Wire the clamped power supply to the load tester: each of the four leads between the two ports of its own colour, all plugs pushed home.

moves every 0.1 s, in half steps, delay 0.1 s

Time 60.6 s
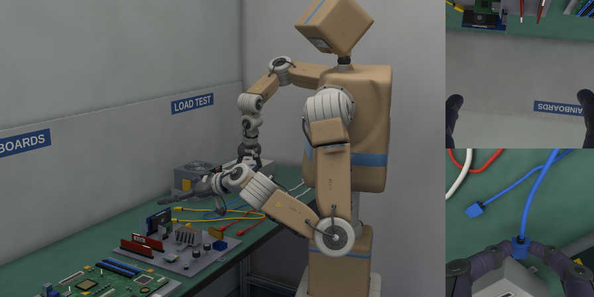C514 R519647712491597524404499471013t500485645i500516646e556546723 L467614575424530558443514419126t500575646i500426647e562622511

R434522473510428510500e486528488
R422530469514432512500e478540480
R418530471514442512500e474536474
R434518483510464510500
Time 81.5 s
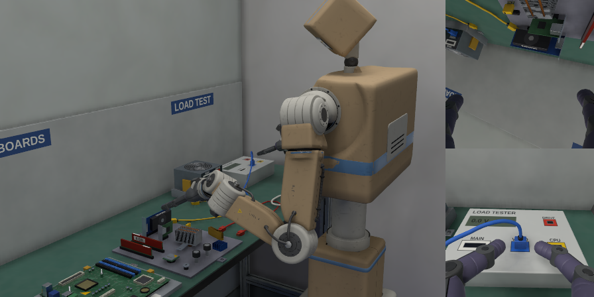C514 R541637768425542551556501583032t500475646i500525647e579603675 L468624599452536580428537441126t500575646i500426647e540624510

R516462490
R508478494
hold
hold
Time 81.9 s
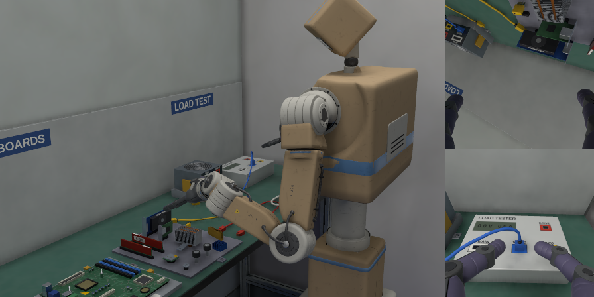C514 R545629765425542551556502583032t500475646i500525647e575599675 L469625601454535582430542443126t500575646i500426647e539624510

hold
hold
hold
L502498500
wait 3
B500500502
B499499508
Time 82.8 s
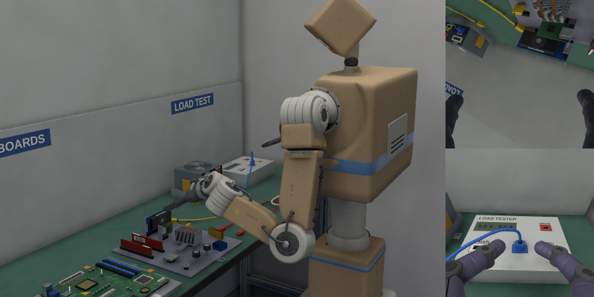C514 R545629765424542550556502583032t500475646i500525647e575599675 L469625601454535582430542442126t500575646i500426647e539624510

B497497518
B495496528
B493495538
B492493545
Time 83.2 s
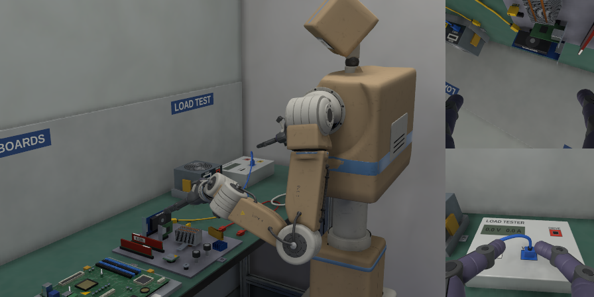C514 R538629763422542547552502585032t500475646i500525647e572599675 L469625595450535579433542439126t500575646i500426647e544624508

B491492554
B490491560
B489490568
B488489573
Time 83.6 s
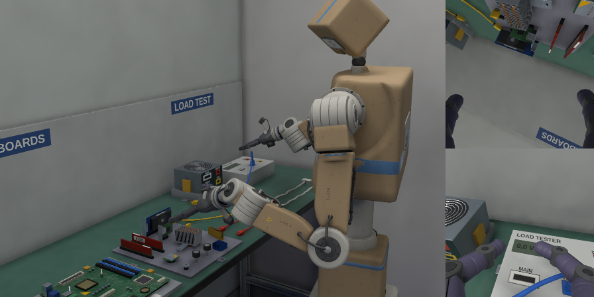C514 R516629754416542534538502592032t500475646i500525647e564599672 L474625577439535571443542430126t500575646i500426647e561624503

B488488578
L504496500 B487488580
B487488582
B486487585
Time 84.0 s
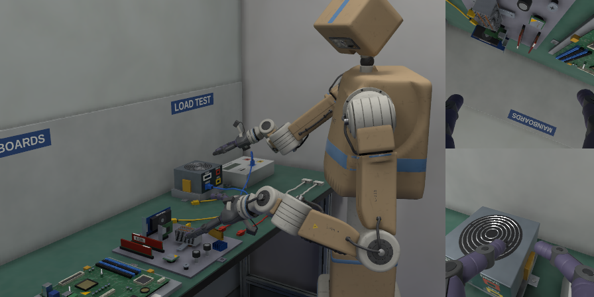C514 R488629735410542515517502599032t500475646i500525647e552599665 L486625553425535556460542419126t500575646i500426647e587624500

B487487584
B487488583
B487488578
B487489574
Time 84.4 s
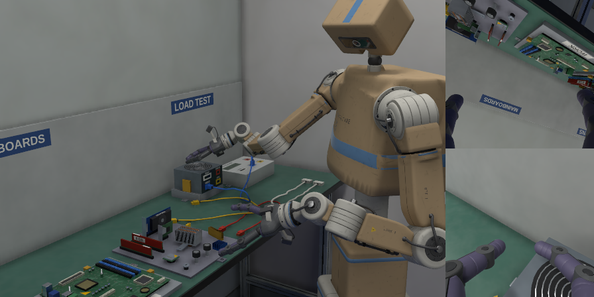C514 R461629706410542492492502600032t500475646i500525647e541599655 L505625530413535535481542411126t500575646i500426647e616624503

B488489571
B490491564
B491492557
B492493549
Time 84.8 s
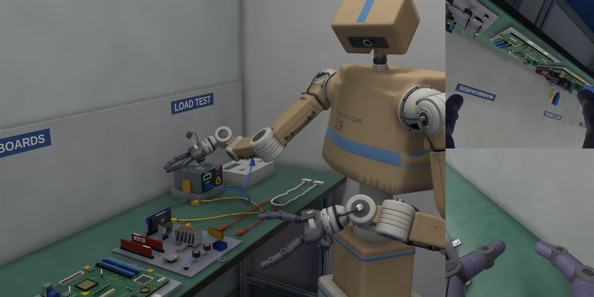C514 R445629678413542473471502596032t500475646i500525647e534599644 L525625515408535516500542409126t500575646i500426647e639624512

B493493542
B495495532
B496497524
B498498513
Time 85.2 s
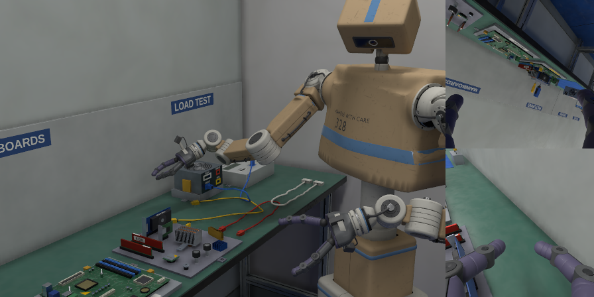C514 R439629660417542463460502591032t500475646i500525647e531599637 L538625508407535504511542410126t500575646i500426647e652624519

hold
hold
hold
hold
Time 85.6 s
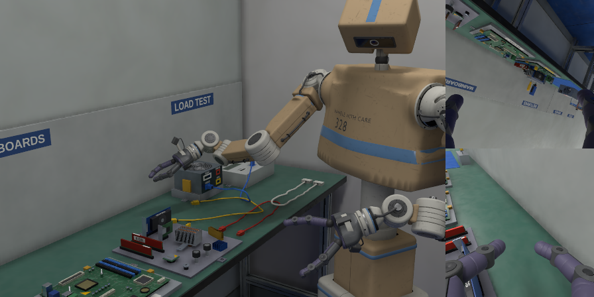C514 R438629656418542461457502590032t500475646i500525647e531599636 L540625506406535502514542410126t500575646i500426647e654624521

R496494514494508502500t500503500i500496500
R488494532488516504500t500504500i500495500
R482492554478532506500t500504500i500495500
R479490572466548506500t500504500i500495500
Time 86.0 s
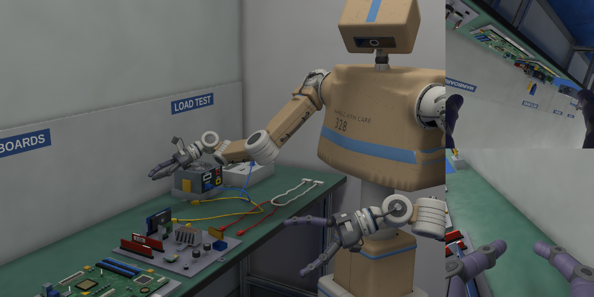C514 R436629659416539464462505593027t500478646i500522647e530599637 L540625506406535502514542410126t500575646i500426647e654624521

R485490580462558506500t500504500i500495500
R493492584464564504500t500504500i500495500
R507498580468562496500t500504500i500495500
R517500572472558490500t500504500i500495500
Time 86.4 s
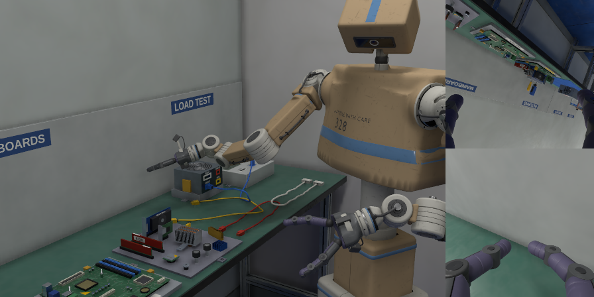C514 R432627676405529490499529596017t500483646i500516647e530597634 L540625507406535502514542410126t500575646i500426647e654624521

R525504560478554486500t500504500i500495500
R530508550482550482500t500504501i500495500e500464462
R540514544484552476500t500504501i500495500e494454462
R548518536484552470500t500505500i500495500
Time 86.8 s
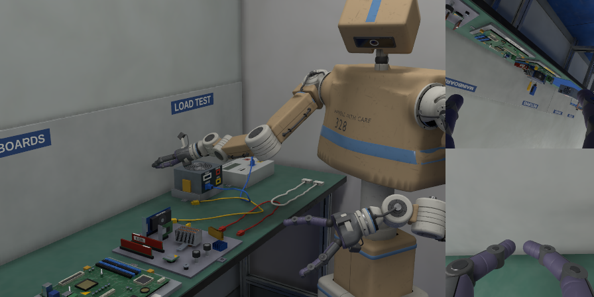C514 R436629690410539521537543582006t500488646i500511647e530592627 L540625507406535502514542410126t500575646i500426647e654624521

R554524526484552464500t500506500i500495500
R556526518484550460500t500504498i500494497
R556528510484546458500t500513494i500480490
R556530504486542458500t500517491i500475486
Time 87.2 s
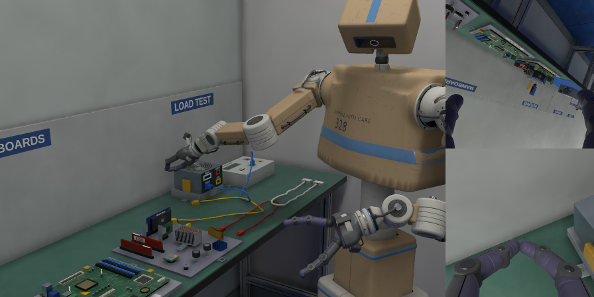C514 R447635697434561544573538557000t500493646i500507647e527581622 L540625506406535502514542410126t500575646i500426647e654624521

R554532498486542458500t500510495i500485493
R556536494486542456500t500502499i500496499
R560544487488538458500i500497499
R562550485488534462500t500502499
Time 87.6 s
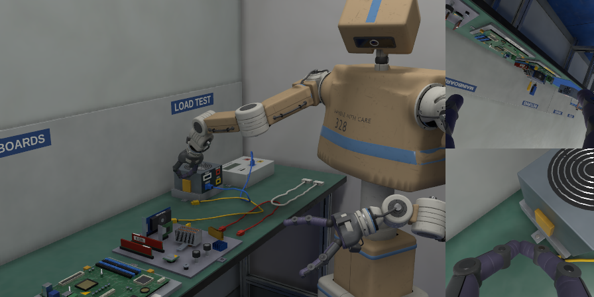C514 R459643697469580551594518528000t500493646i500505646e521573626 L540625506406535502514542410126t500575646i500426647e654624521

R548544488492524474500
R530530494496512488500i500496498
R516516498
hold
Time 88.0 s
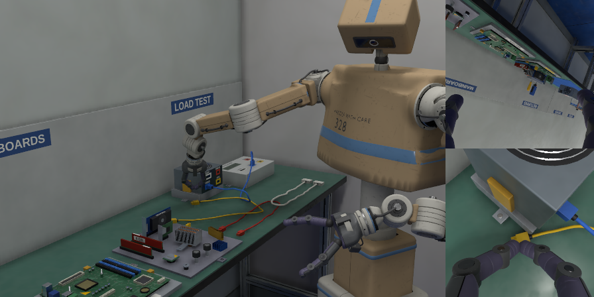C514 R469652695494586550599501511000t500493646i500506647e517572632 L540625507406535502514542410126t500575646i500426647e654624521

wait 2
Rt500502498
R502502502500502500500i500497498
R500520508500512500500
R498540516500522498500
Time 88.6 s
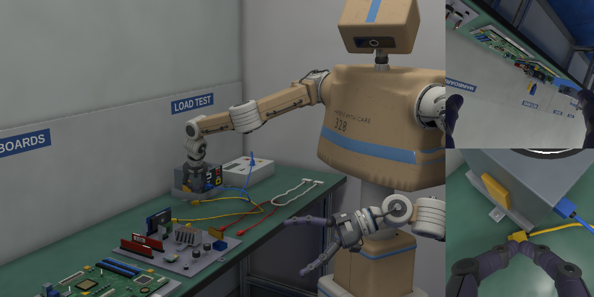C514 R470654695495587550600500509000t500492645i500506646e516573634 L540625507406535502514542410126t500575646i500426647e654624521

R496544520500524500500t500502499
R494536518498518500500
R500524512498510500500
R504516506
